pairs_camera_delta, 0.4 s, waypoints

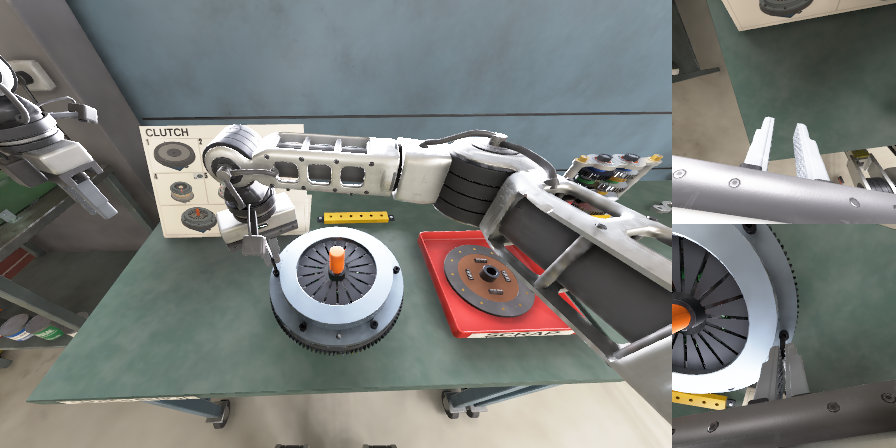R -123 64 427, 0 71 71, -88 34 -34, 5. L -418 -27 396, 0 71 70, 94 24 -25, 24. Base. Head 0 45. Camera 494, 0 -71 -71

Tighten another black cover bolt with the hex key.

R: position x=-1 y=+0 z=-1 rotation rx=-0.1 ry=-4.0 rz=-4.0 grip=-5 | L: position x=+0 y=+0 z=+1 | base forward=+0 left=+0 turn_left=+0.0
